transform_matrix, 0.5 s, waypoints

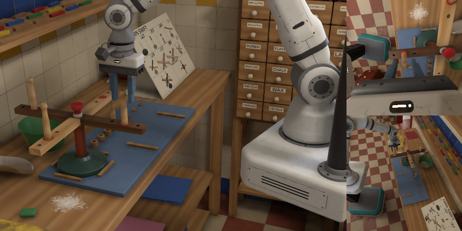R 469 307 1061, 1 0 -100, 95 30 1, 38. Base. Camera -372 1139 1539, 57 -71 -41, -78 -62 -1
matrix: -0.298 0.955 0.011 0.469 0.955 0.298 0.004 0.307 0.001 0.012 -1.000 1.061; gripper: 0.038
base: 0.000 0.000 0.000

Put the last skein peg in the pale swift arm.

matrix: -0.298 0.955 0.011 0.475 0.955 0.298 0.004 0.302 0.001 0.012 -1.000 1.102
